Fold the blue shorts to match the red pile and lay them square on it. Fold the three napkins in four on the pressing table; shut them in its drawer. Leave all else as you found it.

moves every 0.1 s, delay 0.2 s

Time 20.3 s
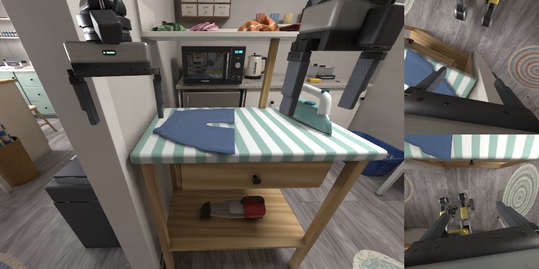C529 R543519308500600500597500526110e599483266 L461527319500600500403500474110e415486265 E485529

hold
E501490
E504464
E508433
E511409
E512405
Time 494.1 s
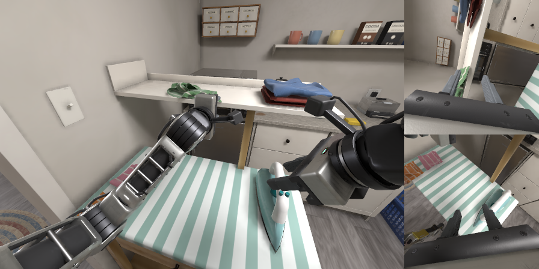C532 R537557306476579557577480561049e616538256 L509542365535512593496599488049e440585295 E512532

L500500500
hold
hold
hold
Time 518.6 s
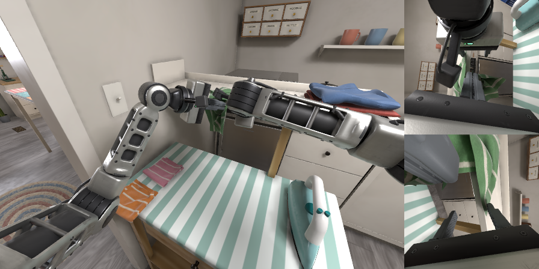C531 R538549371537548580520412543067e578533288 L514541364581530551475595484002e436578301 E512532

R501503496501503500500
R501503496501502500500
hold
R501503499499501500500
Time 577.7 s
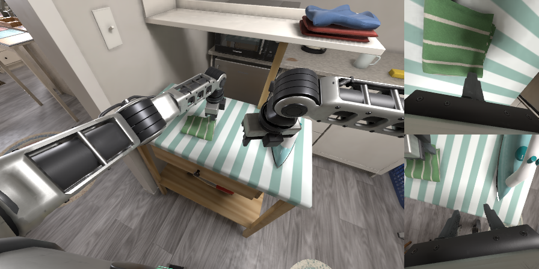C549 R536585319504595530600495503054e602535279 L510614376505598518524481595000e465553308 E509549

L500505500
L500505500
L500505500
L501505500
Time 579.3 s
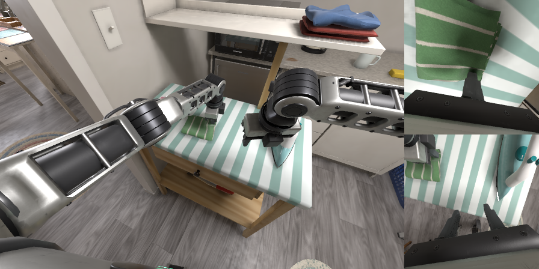C549 R536585319504595530600495503054e602535279 L510619376505598518524481595000e467553307 E509549

hold
hold
L500497500
L500492500
L500488500
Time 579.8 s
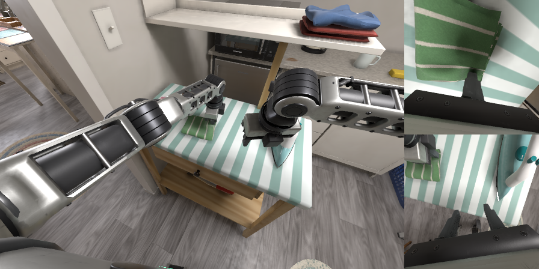C549 R536585319504595530600495503054e602535279 L510620376505598518524481595000e468553307 E509549

L499485500
L497486499500502500500
L493489497499504500500
L487491495498504500500
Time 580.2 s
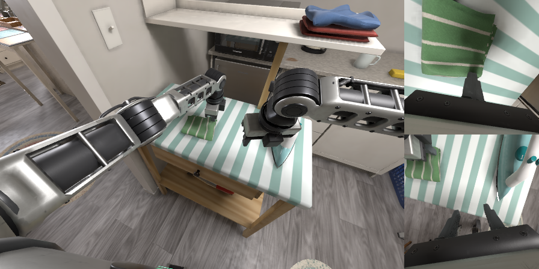C549 R536585319504595530600495503054e602535279 L510614376505598519524481595000e465554308 E509549

L482493494499504500500e472507504
L481497493499504501500
L482501493
R500500499 L484504494
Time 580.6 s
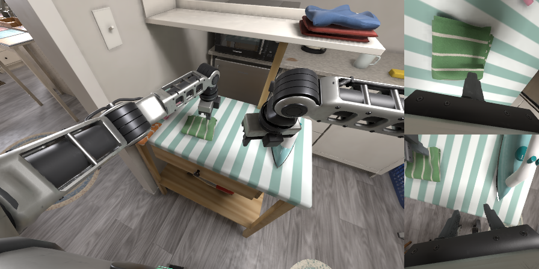C549 R536585319504595530600495503054e602535279 L503610374505598517530482594000e455556309 E509549

L486506495
L489506496
L493506497
L496503499
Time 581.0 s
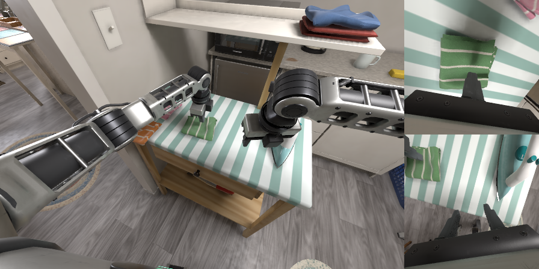C549 R536585319504595530600495503054e602535279 L497612371505599516532483593000e446560308 E509549

hold
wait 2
L501501500
L500503500499501500500
L500505500498501500500
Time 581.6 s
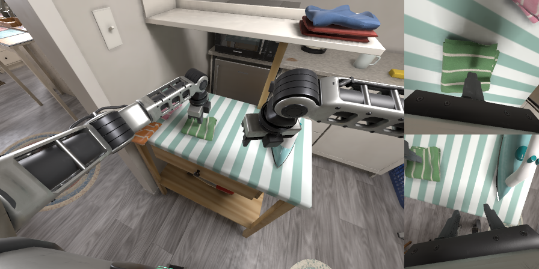C549 R536585319504595530600495503054e602535279 L495613370505599516532483593000e444561308 E509549

L500505500497500501500
L500505500
L500505500498500501500
L500505500497500501500
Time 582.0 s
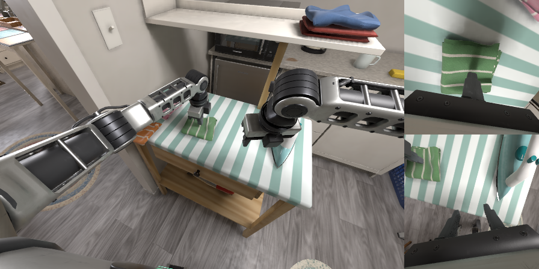C549 R536585319504595530600495503054e602535279 L495615370505599513532486594000e446561308 E509549

L501504500
L500505500499500500500
L500506500
L500505500
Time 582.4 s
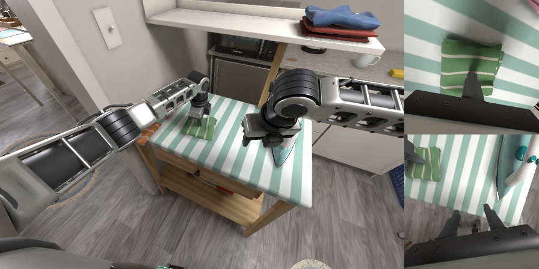C549 R536585319504595530600495503054e602535279 L495617370503599510532489594000e449560308 E509549

L500505500
L500505500
L500505500
L500504500
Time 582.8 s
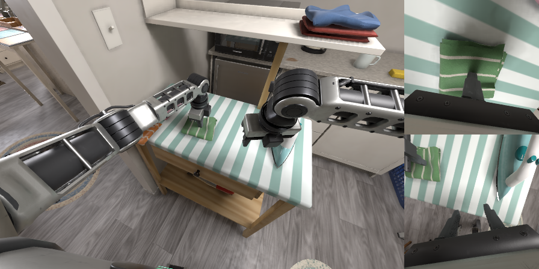C549 R536585319504595530600495503054e602535279 L495620371504599509533490594000e450561308 E509549

L500500500
hold
hold
hold
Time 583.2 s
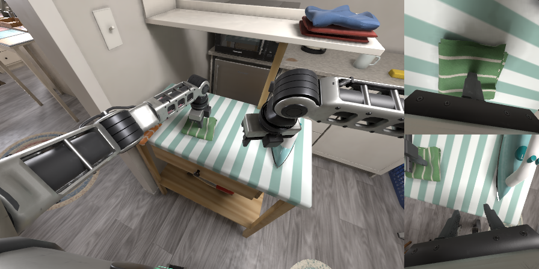C549 R536585319504595530600495503054e602535279 L495620371504599510533490594000e450561308 E509549

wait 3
L500501500
hold
hold
L500502500
L499502499
L498502497
L497502494
L496502491499501500500
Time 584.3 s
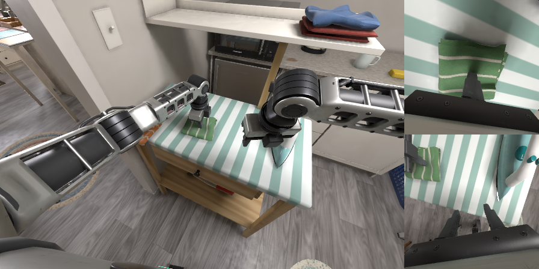C549 R536585319504595530600495503054e602535279 L495620370504599510533490594000e450561308 E509549

L495503490
L495503490500501500500
L494503489
L494503489
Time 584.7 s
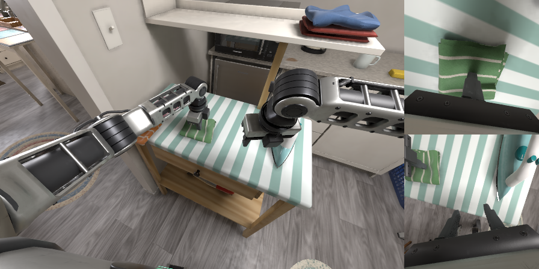C549 R536585319504595530600495503054e602535279 L494620367504599510533490594000e445563307 E509549

L494504490499501501500
L495504490
L495504491
L496504493
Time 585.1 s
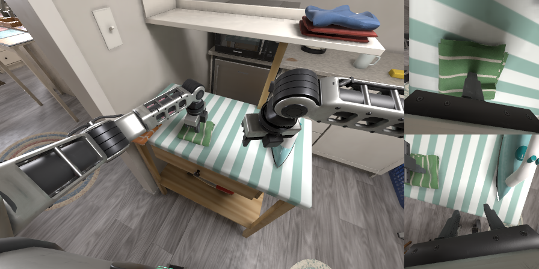C549 R536585319504595530600495503054e602535279 L492620363504599510535489593000e440566305 E509549

hold
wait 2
L498503498
L497503495500501500500
L496503492
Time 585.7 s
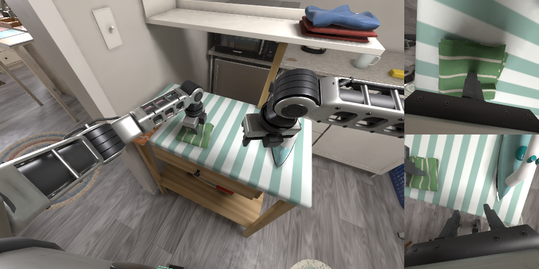C549 R536585319504595530600495503054e602535279 L491620361504599510535490593000e438567304 E509549

L495503490499501500500
L494503488
L493503486499501501500
L492504485499502501500
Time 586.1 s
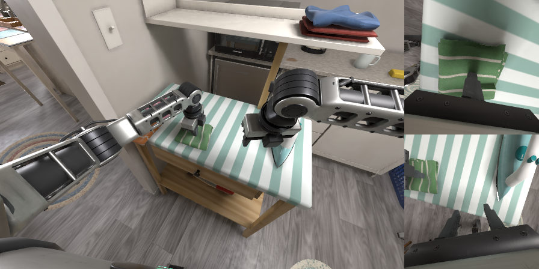C549 R536585319504595530600495503054e602535279 L489620358504599510536489593000e435569303 E509549

L492504485
L492504484499501500500
L492504484499502500500
L492504484
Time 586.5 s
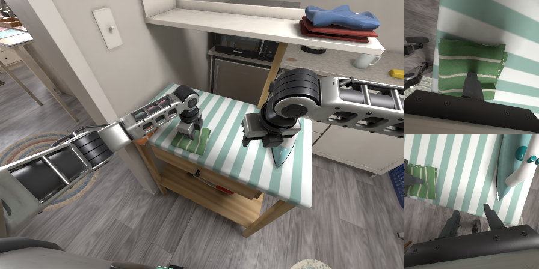C549 R536585319504595530600495503054e602535279 L487620353504599509538490592000e429571301 E509549

L492504484
L492504485499501501500
L493504486499502501500
L494504488
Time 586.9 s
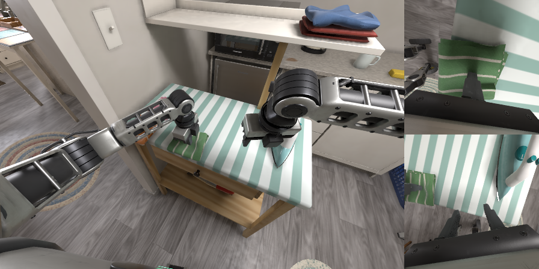C549 R536585319504595530600495503054e602535279 L483620346504599509539490591000e424573298 E509549

L495504490499501500500
L496504493
L498504496
hold
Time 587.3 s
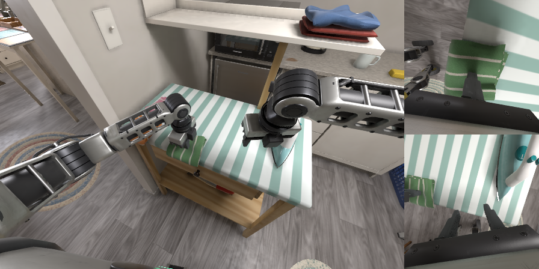C549 R536585319504595530600495503054e602535279 L481620342504599509541490591000e420574296 E509549

hold
hold
hold
L500504498
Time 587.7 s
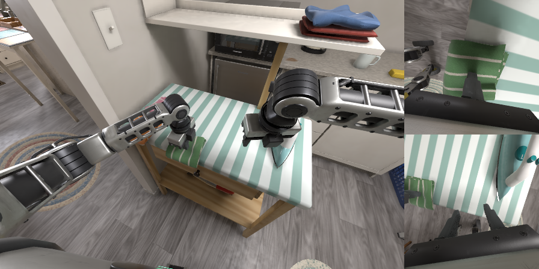C549 R536585319504595530600495503054e602535279 L481620341504600509541490591000e419574295 E509549

L502503497
L506503495
L510503493
L512503493500501500500
L512503493
L513502492
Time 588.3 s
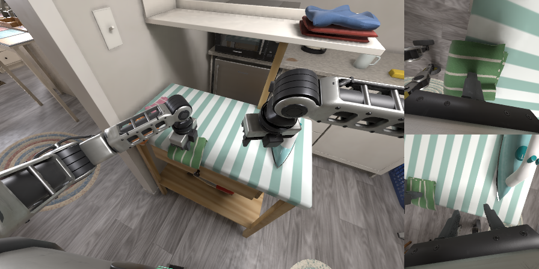C549 R536585319504595530600495503054e602535279 L483620340504600509541490591000e421574296 E509549

L514502492
L514502493
L514502493
L514502493500501500500
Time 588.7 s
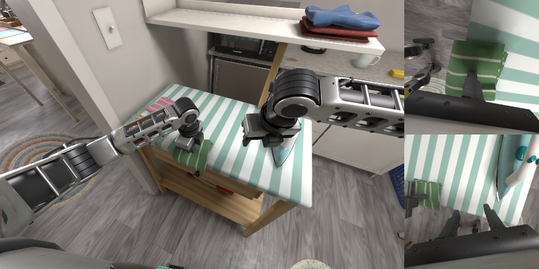C549 R536585319504595530600495503054e602535279 L488620337504600509542490590000e424575296 E509549

L514502493
L514502493
L514502493
L513502493
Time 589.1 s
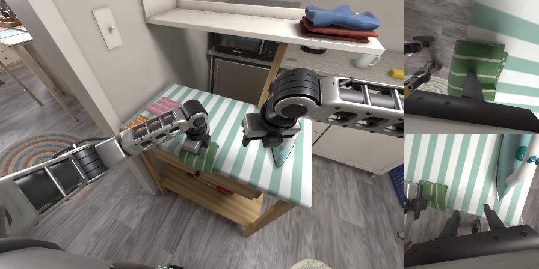C549 R536585319504595530600495503054e602535279 L494620334504600509543490590000e429576296 E509549

L512502493
L511502494
L508502496500501500500
L506502497
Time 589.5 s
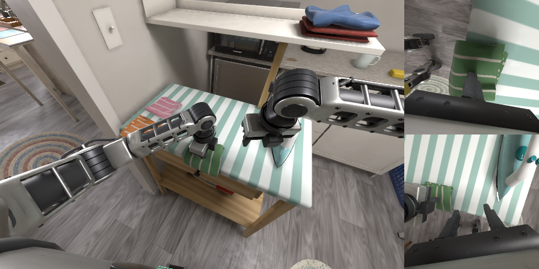C549 R536585319504595530600495503054e602535279 L500620331504600509543490590000e433577296 E509549

hold
hold
hold
hold
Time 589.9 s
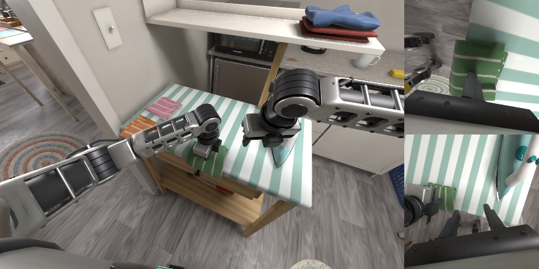C549 R536585319504595530600495503054e602535279 L502620330504600509544490589000e435577296 E509549

hold
L501502501
L501502502
L502501503
L502501504
L502502505500499499500
L502501504
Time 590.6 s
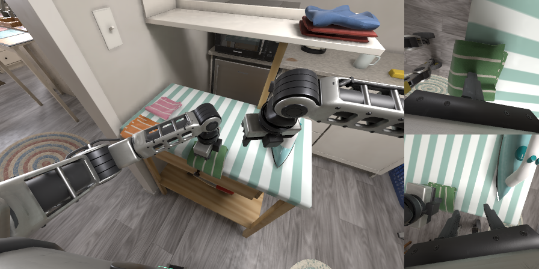C549 R536585319504595530600495503054e602535279 L503620330504600509544490589000e435577297 E509549

L501501503
hold
hold
L501501501
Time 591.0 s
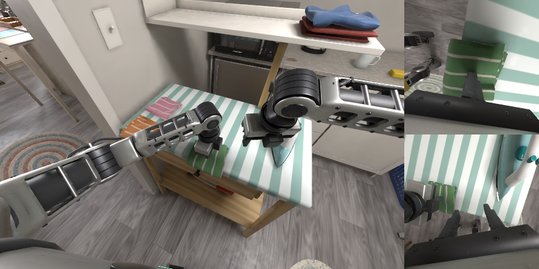C549 R536585319504595530600495503054e602535279 L503620332505600509543490590000e436577297 E509549

hold
hold
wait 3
L500495501
L500488501
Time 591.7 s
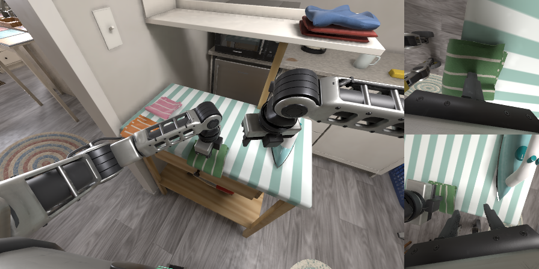C549 R536585319504595530600495503054e602535279 L503620332505600509543490590000e436577297 E509549

L499481502501500500500
L497476505502499500500
L491475513502497499500
L485476520503496498500
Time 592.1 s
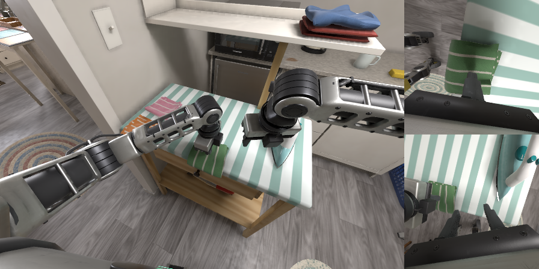C549 R536585319504595530600495503054e602535279 L503614333505599510543489590000e436575298 E509549

L481482525504496499500
L480489526504495499500
L480494526503495499500
L480498526503495499500
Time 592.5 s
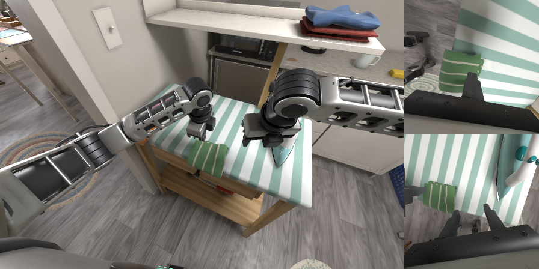C549 R536585319504595530600495503054e602535279 L496605342506599515537484592000e432571301 E509549

L479500526504495499500
L478501527504495499500
L478500528504495499500
L478500528504494500500
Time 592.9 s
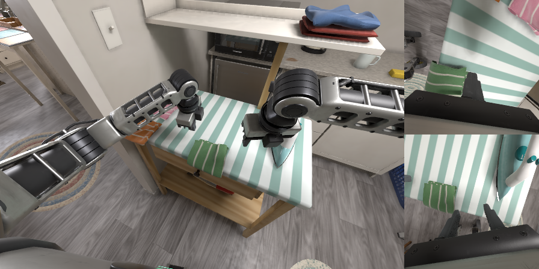C549 R536585319504595530600495503054e602535279 L487604353506598521529479593000e427569302 E509549

L477500528504494500500
L477501529504495499500
L477501529504495499500
L477501528504495499500
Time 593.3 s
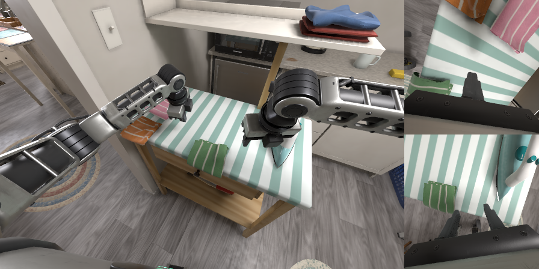C549 R536585319504595530600495503054e602535279 L477604366505596526521473594000e423566302 E509549

L477500528504495500500
L478501528503495500500
L479501528503494499500
L480501527504494499500
